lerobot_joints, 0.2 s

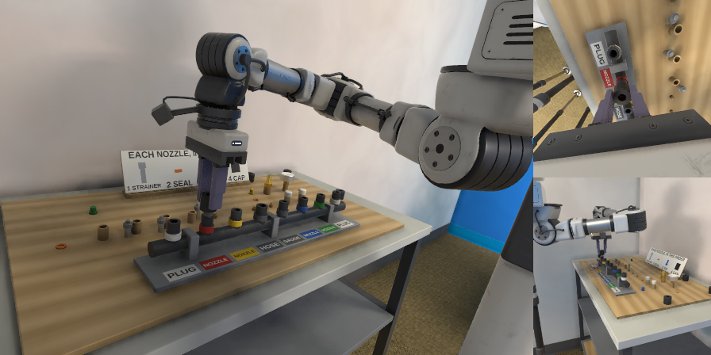R joints 22 96 -79 128 -79 95 -166, 510 253 122, 0 0 -100, 100 6 0, 28. Torso joints 587. Base. Camera 76 496 312, 74 -61 -28, -60 -79 14
{"j1.pos": 21.7, "j2.pos": 95.6, "j3.pos": -79.4, "j4.pos": 128.4, "j5.pos": -79.3, "j6.pos": 94.7, "j7.pos": -165.9, "grip.pos": 25, "t1.pos": 587.0, "forward.pos": 0.0, "left.pos": 0.0, "turn_left.pos": 0.0}

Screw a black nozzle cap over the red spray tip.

{"j1.pos": 21.6, "j2.pos": 94.8, "j3.pos": -80.9, "j4.pos": 128.7, "j5.pos": -80.7, "j6.pos": 94.1, "j7.pos": -166.7, "grip.pos": 19, "t1.pos": 587.1, "forward.pos": -0.1, "left.pos": -0.1, "turn_left.pos": 0.0}
